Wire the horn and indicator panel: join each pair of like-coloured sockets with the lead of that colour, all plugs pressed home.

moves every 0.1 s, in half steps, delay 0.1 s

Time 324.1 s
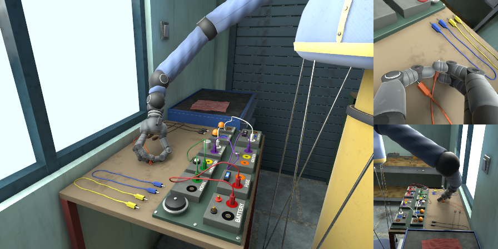C521 R468612437500572431406476475000t500488658i515500655m485516661e528487566

Rt500520486i500492496m500477487
Rt500520486
Rm500476487
hold
R504494498
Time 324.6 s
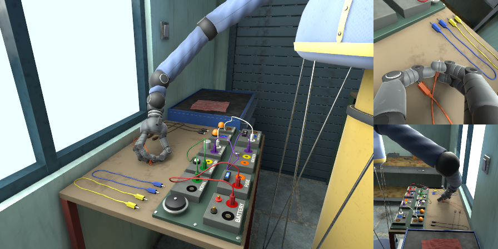C521 R468612437500572431406476475000t500488659i515499656m485516661e528487566

R504478498
R515454493498498505500t500520486
R532428488497494512500t500517489i500495497m500478488e520466533
R550418479497488526500t500513492i500497498m500481490e531462543
R563428473496482544500t500511493i500499499m500483491e545474545
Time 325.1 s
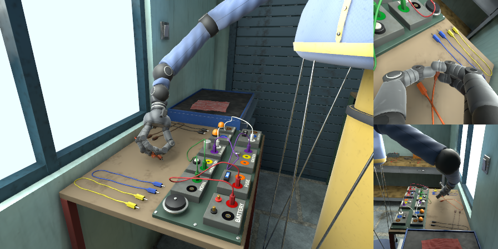C521 R473598435495571430411466472000t500489659i515500656m485516662e533481573

R574446470496476553500t500513491i500497498m500481490e550486541
R575458472498472558500t500515490i500495497m500479489
R572470471504472560500t500517488i500494496m500478488
R568476471505474559500t500519486i500492495m500476486
R570482470510474559500t500521484i500491493m500474484
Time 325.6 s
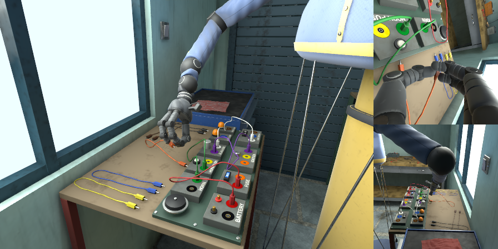C521 R492587427476564427451427452000t500488659i515500656m485516662e545480581

R571484472514472559500e528516509
R570488470518472558500t500522484i500491493e521520503
R570492470522474556500
R568494471527474554500
R564494472530474550500
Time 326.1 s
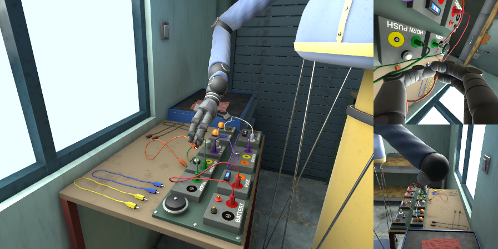C521 R511584420461562431507428431000t500489659i515499656m485516662e551488581

R563496473531476547500t500522483i500490493m500475486
R558500473531476543500
R554502475532478540500e512554474
R553502476534478535500
R551504476535480532500
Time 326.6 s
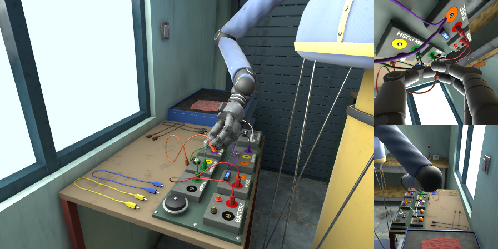C521 R526585414452564440547462421000t500489659i515499657m485516663e554503574

R551506476533480529500
R549510477531482525500
R545510479531484523500
R545512477530484521500
R548526475529486520500e549586440
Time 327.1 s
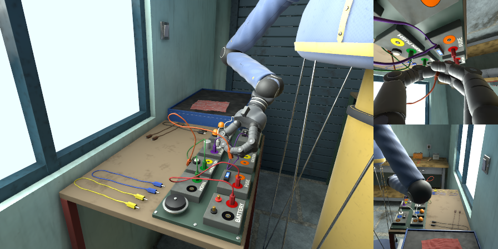C521 R539588409447569451566498425000t500489659i515499657m485516663e564524562

R548540475525488517500
R534534482518492509500
R515518493
R503508497t500521484
R501504497t500518487i500493495m500477488
